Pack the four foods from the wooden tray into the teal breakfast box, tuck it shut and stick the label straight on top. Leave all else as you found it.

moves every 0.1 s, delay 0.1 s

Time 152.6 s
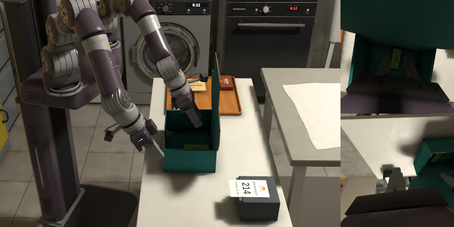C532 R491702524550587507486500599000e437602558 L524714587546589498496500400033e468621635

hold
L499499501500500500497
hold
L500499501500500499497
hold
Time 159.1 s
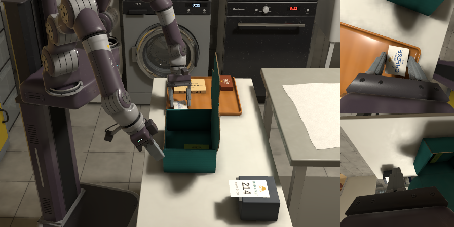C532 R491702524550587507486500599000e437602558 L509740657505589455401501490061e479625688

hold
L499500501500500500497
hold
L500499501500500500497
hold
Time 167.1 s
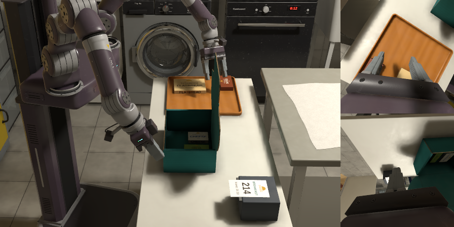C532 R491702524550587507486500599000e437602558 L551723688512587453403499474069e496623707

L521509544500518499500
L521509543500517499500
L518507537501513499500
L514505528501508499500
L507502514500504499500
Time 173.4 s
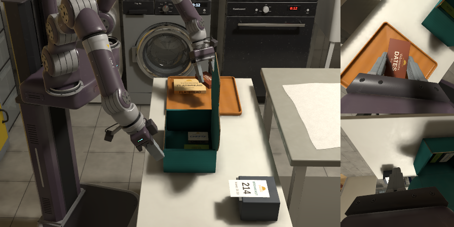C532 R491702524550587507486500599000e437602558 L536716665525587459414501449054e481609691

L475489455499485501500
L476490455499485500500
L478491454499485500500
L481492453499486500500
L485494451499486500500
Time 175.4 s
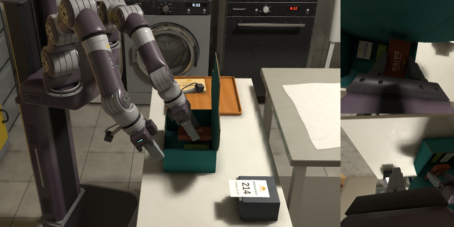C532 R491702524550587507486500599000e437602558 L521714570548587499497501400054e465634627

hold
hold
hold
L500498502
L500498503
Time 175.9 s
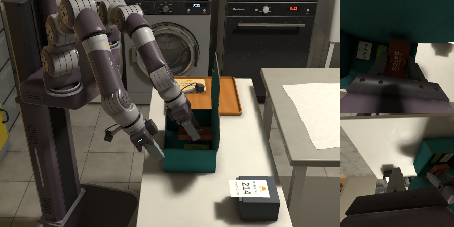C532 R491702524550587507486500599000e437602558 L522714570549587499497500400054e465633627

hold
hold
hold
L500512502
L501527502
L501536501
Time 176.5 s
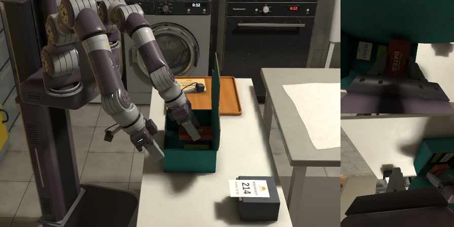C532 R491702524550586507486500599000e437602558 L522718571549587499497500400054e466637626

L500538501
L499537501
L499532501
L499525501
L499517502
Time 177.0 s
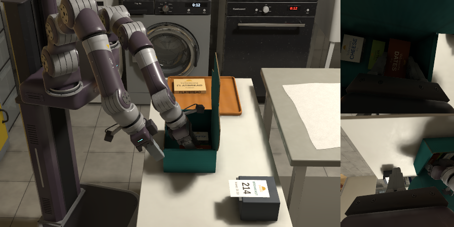C532 R491702524550586507486500599000e437602558 L522737571549587499497501400054e467651624

L499507501
L499502501500500500512
hold
hold
hold
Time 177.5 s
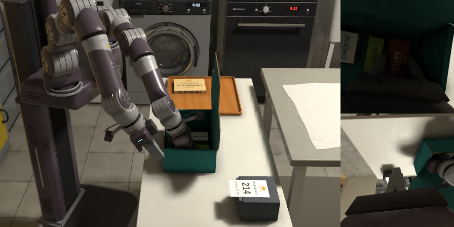C532 R491702524550586507486500599000e437602558 L522741571549587499497501400054e467653624

hold
hold
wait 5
L498499502
hold
hold
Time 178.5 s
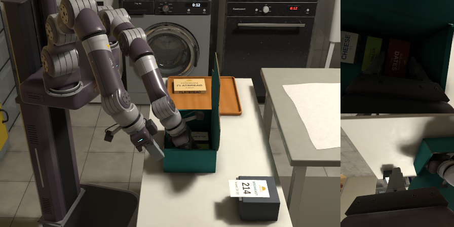C532 R491702524550587507486500599000e437602558 L522741571549587499497500400066e467653624

hold
R499500516501500501500 L500484501
R499502532502501503500 L500467501
R499502545503501505500 L499453502
R499503552504501505500 L498448504
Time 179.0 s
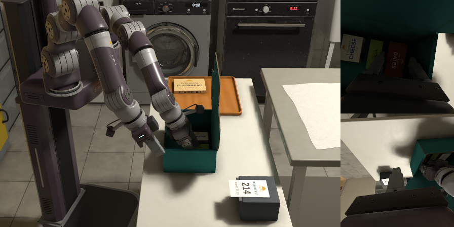C532 R491703535546588509488497599000e438599564 L522729571549587499497500400066e466643625

R499504555505501505500 L498446509500500503500
R499505556505501505500 L498450519501500505500
R500504556504501505500 L498465534501500506500
R500504556504501505500 L497480548501499506503
R501504555503500504500 L496493555501499506500
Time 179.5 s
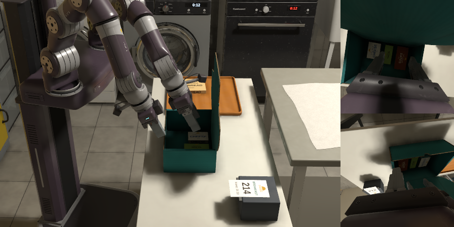C532 R492706564538591514491488599000e442595577 L521709584542591499497501400069e466620636

R502504555503500504500 L496501557501499506500
R503503556503501503500 L497504558501499506500
R504503556502501503500 L497505558501499505503
R504503555501501502500 L497505557500498504500
R506503555501501501500 L497504557499498503500
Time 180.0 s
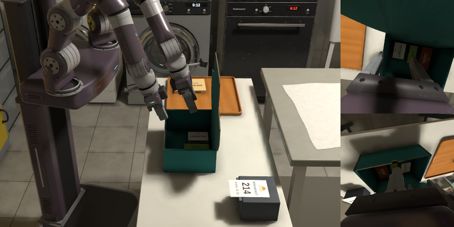C532 R494709593533593517494485599000e446594592 L520710614534594500498500400072e468607651

R507503555501501501500 L497504557499499503500
R508503554500500501500 L498506557498499503500
R509503553499500500500 L499507556497499502500
R509503554499501499500 L499508555497499501500
R509502554498501498500 L499508556497498500500
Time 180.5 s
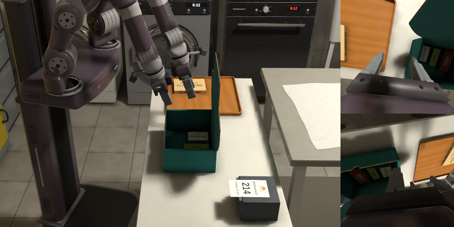C532 R499711622532594514496486599000e450596609 L520714644529595495500495400072e471601668

R509502554498501498500 L500508555496498499500
R510502554498501497500 L501509554495499499500
R511502553497501497500 L502509554495499499500
R511502553496501497500e506505522 L502509555494499498500e517502536
R510503553496501497500 L502509555494499497500
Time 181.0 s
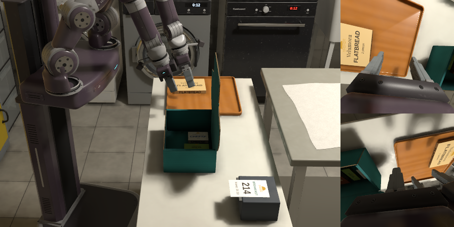C532 R505713649536593508498493600000e453600628 L521719673531594485502484401072e477600686

R509503554496501496500 L501509555493499497500
R509503553496500496500e502517537 L502508554493499497500e507505527
R510504552497500497500e503510521 L502509553493499497500e511513550
R512508550498500498500 L501509552492500496500
R518518541 L500509544494500497500
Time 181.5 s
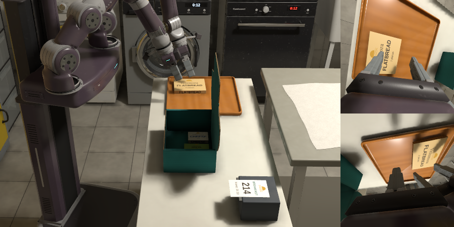C532 R511716677540592500499500600000e454612647 L522724701536589471501469405072e484606712

R523525529 L500506534497499498500
R523527513 L500502518499499499500
R519524501 L499499505
R512514497
R505504498501500498500 L499499499
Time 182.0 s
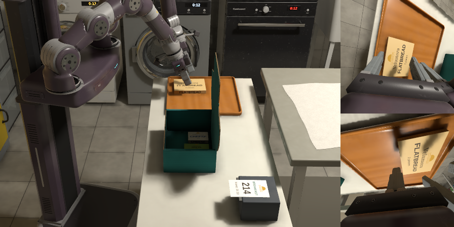C532 R521728685540592500499501600000e461627652 L522726710538587469501465406072e484609720

hold
hold
hold
hold
R499499498 L499499498
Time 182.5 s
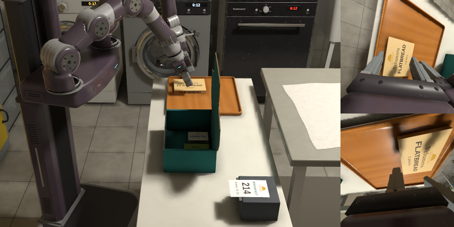C532 R521729685541591500499500600000e461627652 L522726710538587469502466406072e484609720

R499499497 L499499497
R499499497 L499499497
hold
hold
R502510500 L501507499
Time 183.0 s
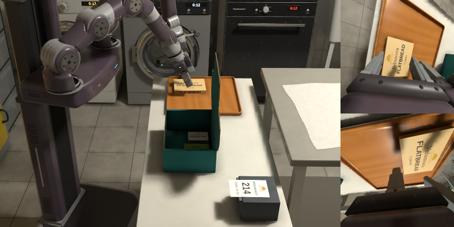C532 R521729684541591500499500600000e462627652 L522726710538587469501466406072e484609720

R504520501 L502514498
R503523501 L502518499
R501518500 L501517499
R499510501 L499514499
R498502502 L498511499
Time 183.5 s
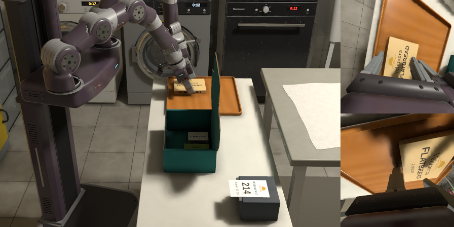C532 R523738685541591500499500600000e464635654 L524735709537587469501466406072e489617721

L498506500
R499498501
R499499500
L499499499500501500497
L499499499500501500496
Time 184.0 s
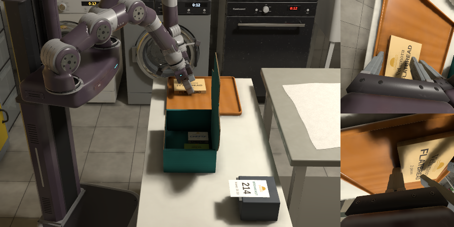C532 R523738686541591500499500600000e464636654 L523737709537587468501466406069e489618722

hold
L499499499500500499497
hold
L499498500500500500497
hold
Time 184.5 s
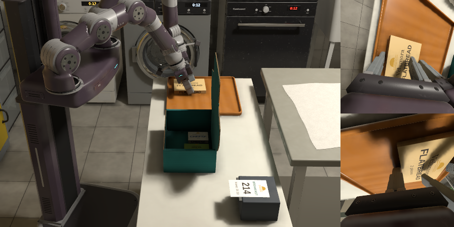C532 R523738686541591500499500600000e464636654 L523737709538587468500465406062e489618722

L499499499500500500497
hold
L499499499500500500497
hold
L499499499501500500497
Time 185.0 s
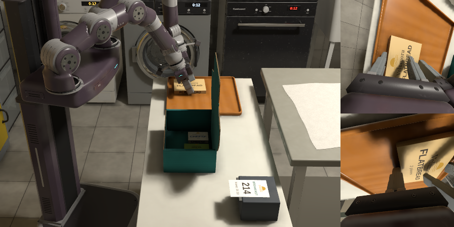C532 R523738686541591500499500600000e464636654 L523737709537587468501465406056e489618722

hold
L499499499500500500497
hold
L499499500500500500497
hold
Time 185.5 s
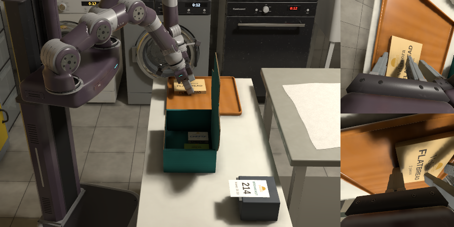C532 R523738686541591500499500600000e464636654 L523737709537587469501466406048e489618722

L499499499500500499497
hold
L499499498500500500497
hold
R499499501501500500500 L499499498499500500497
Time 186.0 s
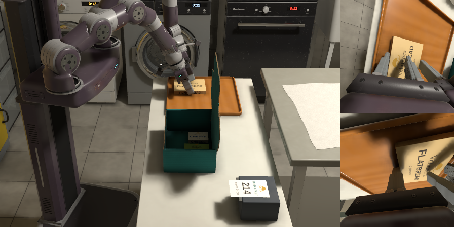C532 R523738685541591500499501600000e464636654 L524737710538587469501467406042e489618721

hold
hold
hold
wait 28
R498491501 L498491497
R498482501 L497482497
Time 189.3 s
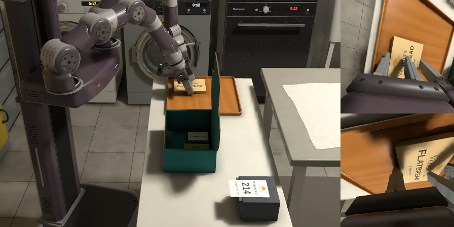C532 R523737685541591500499500600000e464635654 L524736710538587469501466406040e489617721

R497475498 L496476494
R495472494 L495473490
R494470485 L494471481
R493470476 L492471472
R493471470500501500500 L492471465499501500500
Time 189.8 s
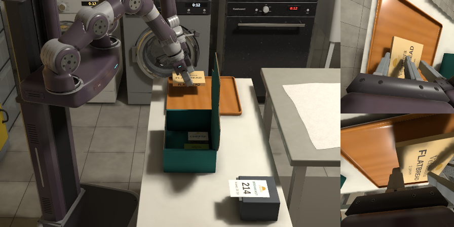C532 R520723679541591500499500600000e461621648 L521722704538587469501467406040e482604714

R492472467 L492472462
R492474465 L492475461
R493477464 L493478459
R495481462 L494482456498501500500
R496485460501501500500 L495485455
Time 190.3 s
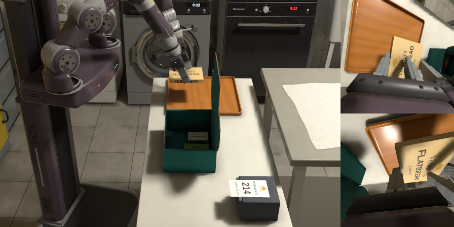C532 R517711659541591499500501600000e457606636 L518710684538588470500467406041e473594699

R498489459 L497489454
R499492458 L498493453498501500500
R500495458 L499496452
R500498457 L500497451
R500499458500501500500 L500498452498501500500
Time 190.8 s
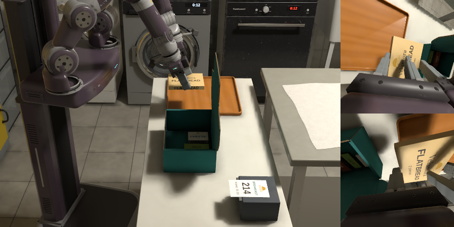C532 R516708636541591499501500600000e456600622 L518707661537588470500467405041e469593685

R500499458 L500498451
R501498458501501500500 L500498452
R501498458 L501498452498501499500
R501499458 L501499451
R501499458 L500498452497501500500
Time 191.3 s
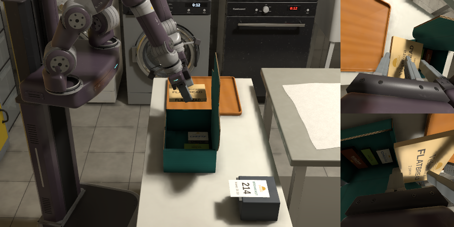C532 R517708612540591499502500600000e456598609 L518707638537588470499468405041e467596673

R501499459 L500498452
R501499458 L501498451498501500500
R501499458501501499500 L501498451498501499500
R501500459 L500498452
R501499460 L499498453497501499500
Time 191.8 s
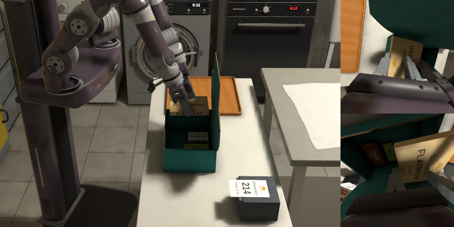C532 R517708589542591498503500600000e458597595 L519707614537588470498468405041e466602661

R501499463e501504477 L500497456e501512479
R501499470 L500497463e501512483
R498500478 L499498471497501500496e500510488
R499496489 L499496482e502504492
R499499500
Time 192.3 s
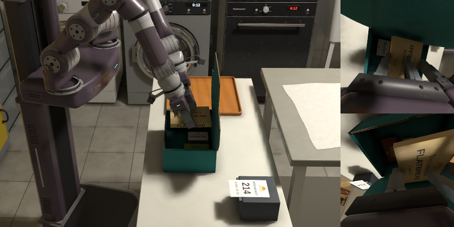C532 R518708573541591498503501600000e458598586 L519707599536588469497468405039e466606654

hold
hold
hold
hold
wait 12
R497509504501502501500 L499507495498501500500
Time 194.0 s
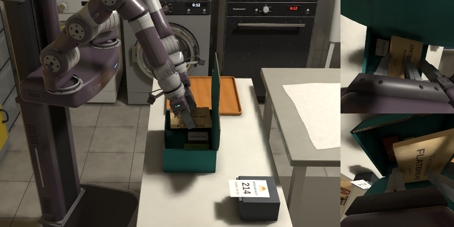C532 R518708573541591498503501600000e458598586 L519707599536588469497467406039e466606654

R495519503501503501500 L498517494498503500500
R495525503502503500500 L498523494
R496527503 L499524495497502499500
R496528504e509523498 L499525496
R498528504501500500500 L499526496
